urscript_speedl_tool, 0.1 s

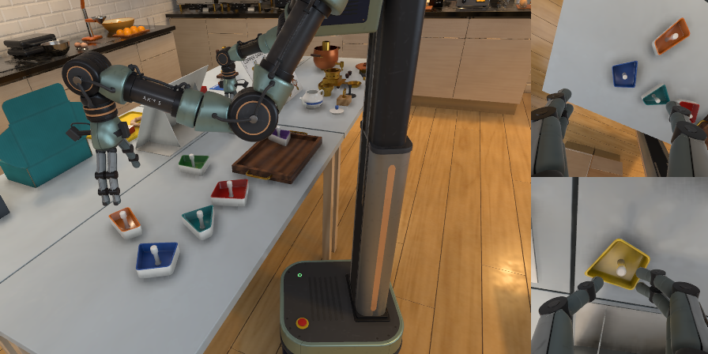R -187 588 1541, 0 100 0, -21 0 -98, 44, tips 0 -31 145, 12 31 146, -12 30 146. L -344 401 671, 0 100 0, 4 0 100, 126, tips 0 75 145, 12 -74 147, -12 -74 147. Base. Camera 686, -4 53 85, 100 7 0

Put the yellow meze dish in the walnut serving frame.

speedl(in_tool([-0.005, -0.003, 0.103, 0.00, 0.00, 0.00]), a=5) # right
rq_move(209) # right
set_thumb([0.000, 0.000, 0.000]) # right
set_index([0.000, 0.000, 0.000]) # right
set_middle([0.000, 0.000, 0.000]) # right
speedl(in_tool([0.000, 0.000, 0.000, 0.00, 0.00, 0.00]), a=5) # left
rq_move(0) # left
set_thumb([0.000, 0.000, 0.000]) # left
set_index([0.000, 0.000, 0.000]) # left
set_middle([0.000, 0.000, 0.000]) # left
set_base([0.000, 0.000, 0.00])
